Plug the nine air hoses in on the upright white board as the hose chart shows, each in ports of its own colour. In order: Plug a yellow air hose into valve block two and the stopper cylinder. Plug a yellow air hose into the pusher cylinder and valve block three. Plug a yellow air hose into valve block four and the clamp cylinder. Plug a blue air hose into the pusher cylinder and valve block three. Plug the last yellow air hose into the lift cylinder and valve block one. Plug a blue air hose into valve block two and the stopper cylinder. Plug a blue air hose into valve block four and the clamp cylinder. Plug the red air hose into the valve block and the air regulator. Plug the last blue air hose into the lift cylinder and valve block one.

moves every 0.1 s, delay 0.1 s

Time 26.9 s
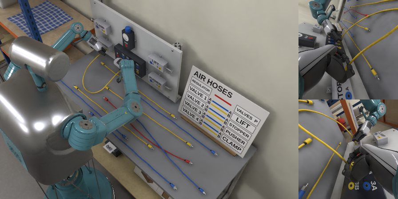C550 R459807566521589540435483574000t520537606i520554608m506545563e475773461 L426805599531590531424504565000t520463606i521446608m507455563e350781554

hold
R516502506 L508499510
R513502504 L505500509
R510502503 L502500506
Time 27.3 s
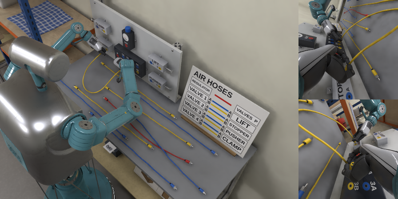C550 R459807566522589540435483574000t520538606i520554608m506545563e475772461 L426805599531590531424504565000t520463606i520446608m507455563e350781554

R507501502 L501500504
R505500501 L501500502
R504500501 L501500502
hold
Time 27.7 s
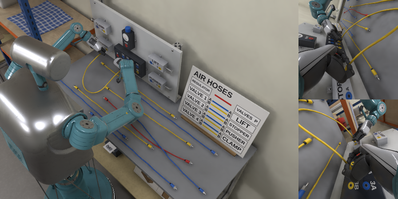C550 R459807566522589540435483574000t520538606i520554608m506545563e476773460 L425805599531590532424504564000t520463606i520446608m507455563e348782554

hold
hold
L502500502
hold
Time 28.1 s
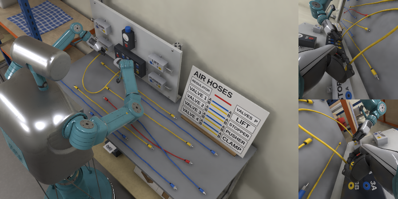C550 R459807566522589540435483574000t520538606i520554608m506545563e476773460 L425805599531590532424504564000t520463606i520446609m507455563e348782554

R503500501 L501500501
R501500499 L500501499
R499501498 L498501497
R496502497 L497501494i501511493
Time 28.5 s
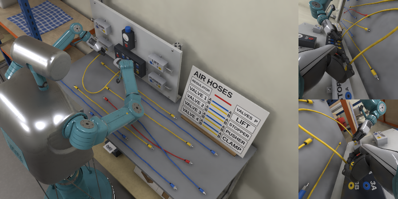C550 R459807565523589540436483575000t520538606i520554608m506545563e476773460 L425805599531590532424504564000t520462606i520447609m507455563e347782554

R495502497 L497500494t499492496i500508495
R496501497t499509495i501491494 L498500495t499495498i500506497
R498501499t499506497i500494496
Rt498505498i499495497 Li501506496
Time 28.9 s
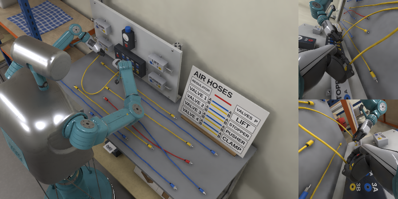C550 R457807564523589540436483575000t520538606i522554609m506545563e476775459 L424805597531590532424504564000t519463607i519446609m507455563e345783553

hold
L500500500
hold
hold
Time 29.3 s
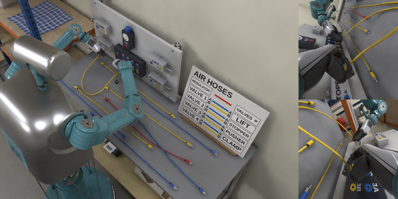C550 R457808564523589540436483575000t519538607i519554609m506545563e476775459 L424805597531590532424504564000t519463607i519446609m507455563e345783553

R499501502
R498501504
R499501505
R501501506
R503500504
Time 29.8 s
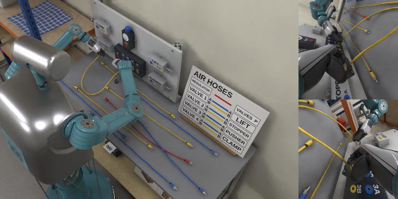C550 R457808566523589540436483575000t519538607i519554609m506545563e475774460 L424805597531590532424504564000t519463607i519446609m507455563e345783553

R505499501
R506497499
R507497498i501494496
R509497500t500507497i502492496
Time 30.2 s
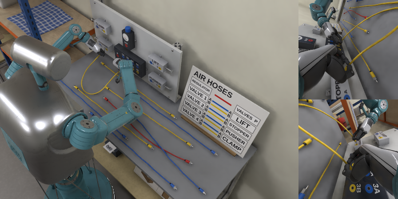C550 R458808566522589540435483574000t519538607i519555609m506545563e475774461 L424805597531590532424504564000t519463607i519446609m507455563e345783553

R510498501t500508496i502491495
R510498503t500509495i502490494
R511499505t499510495
R512500506t499511494i501489493
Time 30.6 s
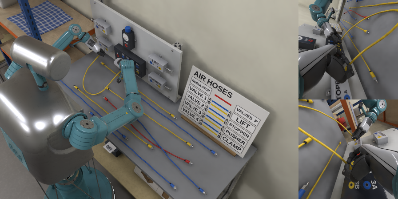C550 R460807566522589539435483574000t520538606i520555609m506545563e475773460 L424805597531590532424504564000t519463607i519446609m507455563e345783553

R513500506
hold
hold
hold
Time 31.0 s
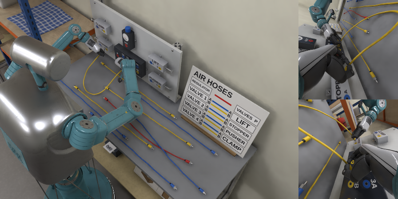C550 R461807567522589540435483574000t519538606i519555608m506545563e475772461 L423805596531590532424504564000t519463607i519446609m507455563e345783553

R508499503
R505499501
R502499499
R500499498
R498499498
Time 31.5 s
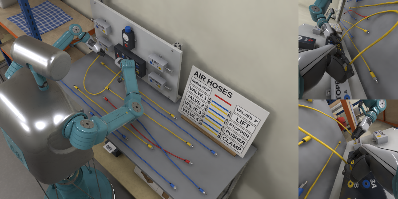C550 R461807567522589540435483574000t519538606i519555609m506545563e475773461 L424805597531590532424504564000t519463607i519446609m507455563e345783553

hold
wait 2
Rt500509495i502490494m500499501
Rt500503497i501497496m500499505
Rt499496500i500504498m500497508
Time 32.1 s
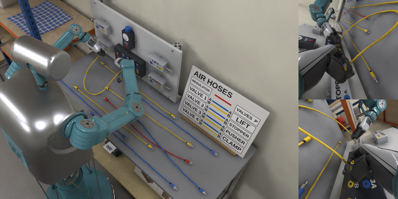C550 R460807566523589540436483575000t519538606i519555609m507545563e476773460 L424805597531590532424504564000t519463607i519446609m507455563e345783553

Rt499494501i499507499m500499509
Rt499494501
Rt500496500m500501504
Rt500499500i500501500
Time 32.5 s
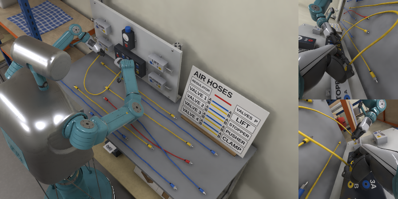C550 R460807566523589540436483575005t517532607i518561608m507543573e476773460 L424805597531590532424504564000t519463607i519446609m507455563e345783553

hold
R499497498
R497493496500500501500
R493487496
R487481496500499502500
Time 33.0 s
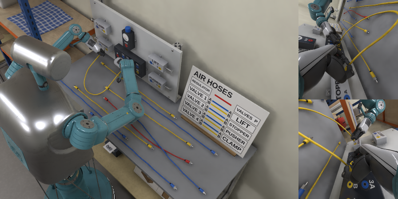C550 R460805565522589540436483575006t518532607i518562608m507544574e476773460 L424805597531590532424504564000t519463607i519446609m507455563e345783553

R479476497501498503500
R471476500501498503500
R463477504501498503500e496488511
R458478508501498504500e497478514
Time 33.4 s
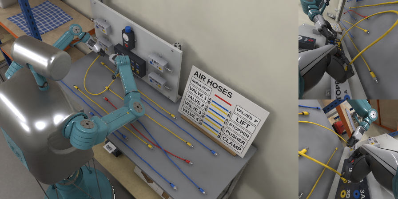C550 R451796564518589541435480573006t518532607i518562608m507544574e476772461 L424805597531590532424504564000t519463607i519446609m507455563e345783553

R457480509502498505500e496473517
R456481510502498505500e494470517
R456481510502497504500e491468518
R456481510501497504500e487467517
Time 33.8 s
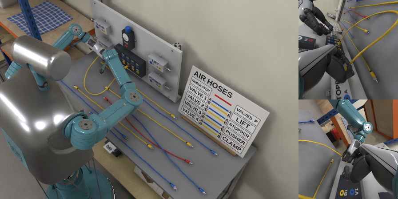C550 R433788568512589544434474571006t518532607i518562608m507544574e474761467 L424805597531590532423504564000t519463607i519446609m507455563e345784553

R458481509501498504500e483468517
R459482509502498504500e481471515
R464485508502498504500e481476513
R471487507501498503500e482482511
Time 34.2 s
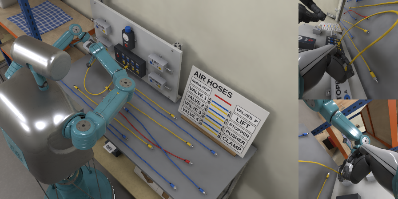C550 R414780572505589546433469568006t518532607i518562608m507544574e467747475 L424805597531590532424504564000t519463607i519446609m507455563e345783553

R479490505501499502500
R486494503501499502500
R492496502
hold
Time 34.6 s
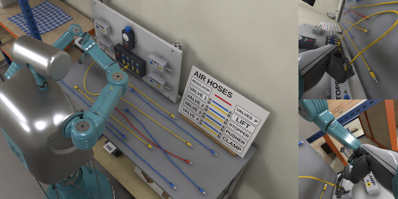C550 R405776574502588547433466566006t518532607i518562608m507544574e461743478 L424805597531590532424504564000t519463607i519446609m507455563e345784553

hold
hold
L502501500
L504502501
L505502502
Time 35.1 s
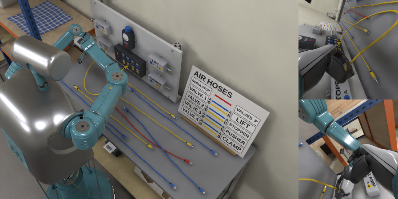C550 R403775575501588547433465566006t518532607i518562608m507544574e461743478 L424805597531590532424504564000t519463607i519446609m507455563e345784553

L506501503
L504500503
L502499504
L501497506
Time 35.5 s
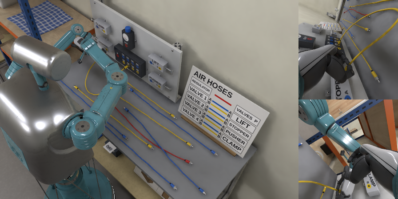C550 R403775575501588547433465566006t518532607i518562608m507544574e461743478 L426806598531590531424504564000t519463607i519446609m507455563e348783553

L500496507t499494497
L502497507t500493496i502508495
L504498508t500492496i502509495
L506498508t500491495i502510494
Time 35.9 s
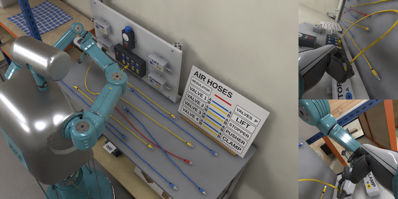C550 R403775575501588547433465566006t518532607i518562608m507544574e461743478 L426805600531590531424504565000t519463606i519446609m507455563e349782554

L507499509t499490495i501511494
Lt499489494i501512493
L505499507
hold
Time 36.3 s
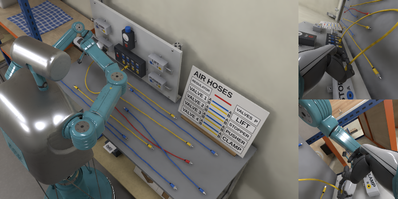C550 R403775575501588547433465566006t518532607i518562608m507544574e461743478 L427805601531590531424504565000t520463606i520446608m507455563e351781555

L503499504
L501499502
L498499500
L497499498
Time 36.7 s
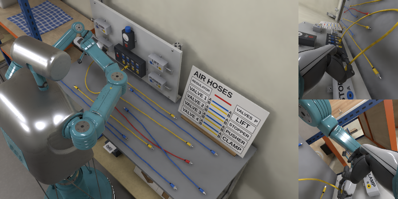C550 R403775575501588547433465566006t518532607i518562608m507544574e461743478 L427805601531590532424504565000t520463606i520446609m507455563e350781555

L496499497
Lt499490495i501510494
L498500498t500489494i502511493
hold
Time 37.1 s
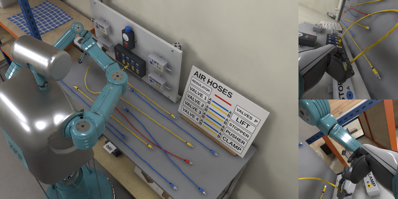C550 R404775575501588547433465566006t518532607i518562608m507544574e461743478 L426805600531590532423504564000t519463607i521447609m507455563e349781554

hold
hold
hold
R499500500e498505501
Re496518500
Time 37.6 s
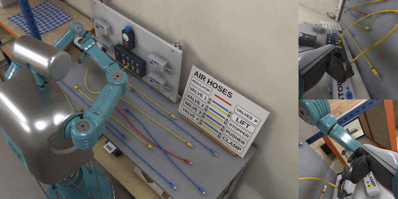C550 R404775575501588547433465566006t518532607i518562608m507544574e461743478 L426805600531590532423504564000t519463607i519447609m507455563e349782554

Re493527499
Re490529499
Re488528499
Re485527499
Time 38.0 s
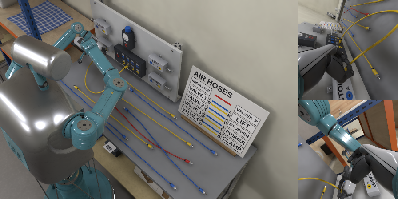C550 R403775575501588547433465566006t518532607i518562608m507544574e458752478 L426805600531590532423504564000t519463607i519447609m507455563e349781554

Re483524499
Re487516499
hold
hold
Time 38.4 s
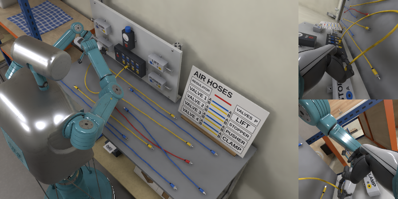C550 R403775575501588547433465566006t518532607i518562608m507544574e452762477 L426805600531590532423504564000t519463607i519447609m507455563e349782554

L500500500
hold
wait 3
Lt500491495i502508494m500500501
Lt500497498i501501497m500500502
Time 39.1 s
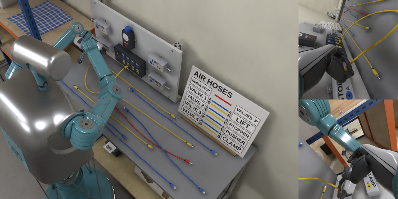C550 R403775575501588547433465566006t518532607i518562608m507544574e452762477 L426805600531590531424504564000t519463607i519447609m507455563e349781554

Lt499504500i499493498m500503508
Lt499506501i499492499m500500508
Lt499506501i498492500m500500506
Lt500503500i499496501m500499504
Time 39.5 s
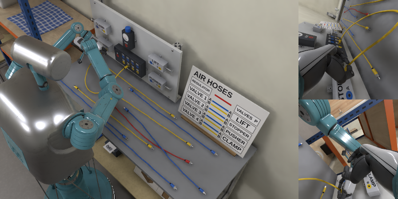C550 R403775575501588547433465566006t518532607i518562608m507544574e452762477 L426805600531590531424504564001t518465607i518441607m507457569e349781554

L500500500i500499500m500501503
Li500501500m500500502
R504501497500501500500 L499498499m500500502
R509502494499502500500e515498496 L498496498
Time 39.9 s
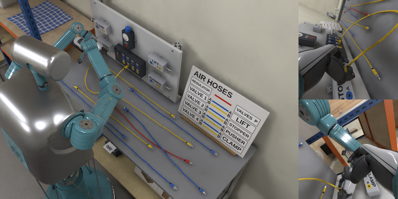C550 R403775575501588547433465566006t518532607i518562608m507544574e452762477 L426805600531590532423504564006t518468607i518438608m507457573e349782554

R518504489499505499500e527495493 L497492496500499500500
R527505483499507499500e535495489 L496489495500497500500
R535508477498509499500e542493483 L495487494500497500500
R540509474497511499500e546488479 L495487492500496500500
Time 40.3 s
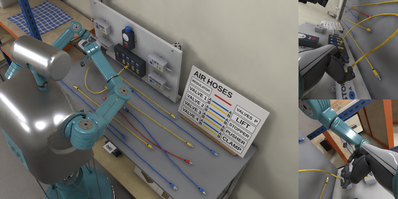C550 R413777569506589546439467572006t518532607i518562608m507544574e462761474 L424801598530590533422504562006t518468607i518438608m507456575e347782554

R543510472497512499500e544487477 L497489490500496500500
R544511472497512499500e538495474 L500494487500495500500
R544510472497511499500e531503473 L502498485500495500500
R544510471497512499500e527507472 L503502482500494500500
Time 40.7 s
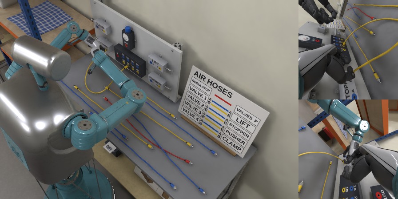C550 R431781557515590541452471582006t518532607i518562608m507544574e480757464 L423797594528590535418503557006t518468607i518438608m507456575e343783553

R543511470497513499500 L504503480500494499500
R541512469497513498500e520512471 L504504479500494499500
R540512468496514498500e517512471 L504505478500493500500
R539512466496515498500 L505505477500492500500
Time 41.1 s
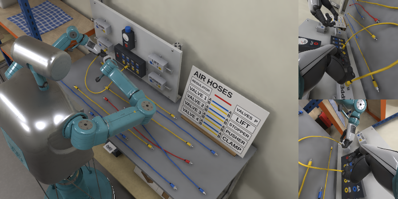C550 R449786544523591534467474591006t518532607i518562608m507544574e491762452 L425799585525589538413504549006t518468607i518438608m507456575e340787550

R538512466497515498500 L505505477500493500500
R538513465497515498500 L505506477500493500500
R538514465496515498500 L505506477500492500500
R537513465496515498500 L505506476500492500500
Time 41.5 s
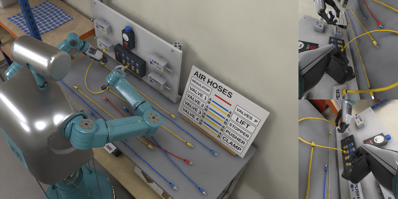C550 R466791529532592524488479597006t518532607i518562608m507544574e497766438 L427801576520589540408504539006t518468607i518438608m507456575e339792545

R537513466496515498500e511500469 L506507476500493500500
R538513465496515499500e510498469 L506507477500493500500
R538513465497515499500e508499468 L505507477500493500500
R538513465497515498500 L505506477500492500500
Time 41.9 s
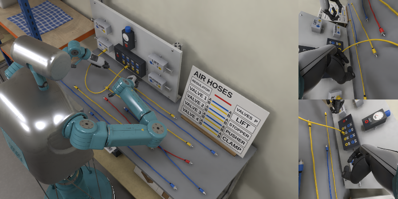C550 R483797513537592512509484598006t518532607i518562608m507544574e502766425 L429804566516589542404504528006t518468607i518438608m507456575e340796540

R538513465496515498500 L505506477500492500500
R538513465496515498500 L505506477500493500500
R538513465497515498500 L505506477501493500500
R538512465497515498500 L506507476501492500500
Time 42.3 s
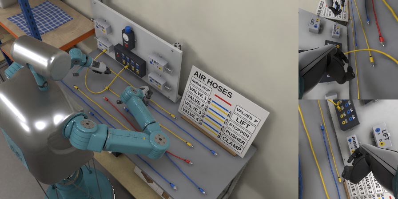C550 R499802498541591499530488595006t518532607i518562608m507544574e504767411 L431806556511589544402504517006t518468607i518438608m507456575e342801535

R537512465496515498500e501494474 L506507477500492500500
R537513466497515498500e501493476 L506507478500493500500
R536513467497514498500 L505507478500493499500
R534512468497514499500 L505507479500493499500
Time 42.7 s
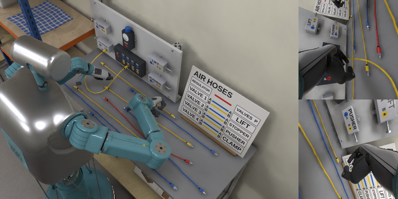C550 R515808483542590486549491586006t518532607i518562608m507544574e504765399 L433809546507589546400504506006t518468607i518438608m507456575e347805528

R531510472497512499500 L505506482500494500500
R526509476497510499500 L505506484500495500500
R520506482498508499500 L504506488500496500500
R514504487499506499500 L502504492
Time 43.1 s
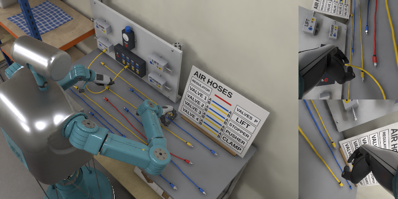C550 R527812471539588475563493577006t518532607i518562608m507544574e504763392 L435812539503589546400505497006t518468607i518438608m507456575e350809521

R507503493 L501502496500499500500
hold
hold
hold
B500498500
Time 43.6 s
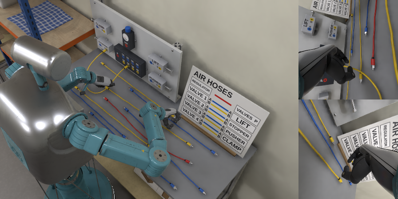C550 R530813468539588473566493575006t518532607i518562608m507544574e503763390 L436813537502589546400505496006t518468607i518438608m507456575e351809519

B499487499
B499472499
B498461499
B498459498
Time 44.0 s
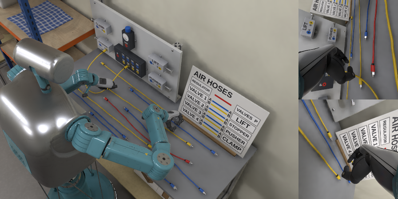C550 R535813462539588473566493575006t518532607i518562608m507544574e507763386 L441813532503589546400505496006t518468607i518438608m507456575e355809515

B498466498
B499482499
hold
L498501503500500500500
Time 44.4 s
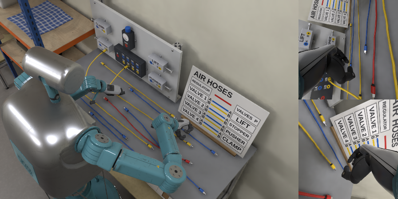C550 R545813452539588473566493575006t518532607i518562608m507544574e517763374 L451813521502589546400505496006t518468607i518438608m507456575e365809504

hold
R501500499
hold
hold
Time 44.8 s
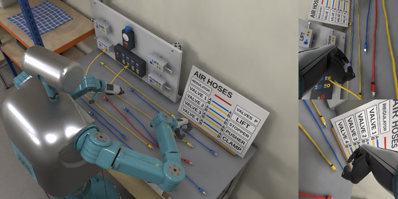C550 R544813453539588473566493575006t518532607i518562608m507544574e516763375 L450813523502589546400505496006t518468607i518438608m507456575e365809505

hold
R500497500e498502499 L500497500
R500490500e494503498 L500490500e499490500
R499481500e490499498 L500481500e499481500
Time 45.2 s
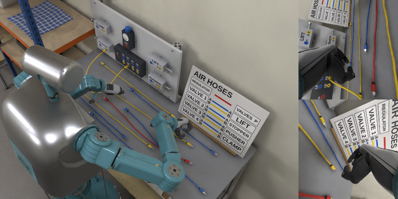C550 R544812453539588473566493575006t518532607i518562608m507544574e516763375 L450812523502589546400505496006t518468607i518438608m507456575e365809505

R499475500e489495498 L500475499e500476500
R500472500e490493499 L500472500e501475501
R500475500e491491500 L500474500e500476501
R500478500e492490500 L500478500e498476500
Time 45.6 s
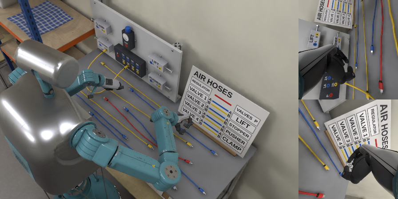C550 R544801453539588473566493575006t518532607i518562608m507544574e512762374 L450801523503589546400505496006t518468607i518438608m507456575e365800505

R500480500e491490500 L500480500e497477500
R500480500e490492501 L500480500e497477500
R500483500e489494502 L500483500e496478499
R500490500e488498502 L500490500e495482498
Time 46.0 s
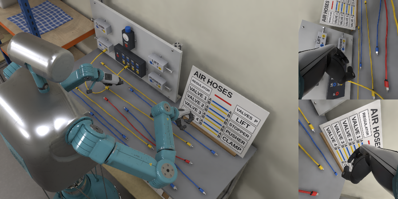C550 R543792453539588473566493575006t518532607i518562608m507544574e508757374 L450792522503589546400505496006t518468607i518438608m507456575e365790505

Re491504502
R500501500 L500500501
hold
hold
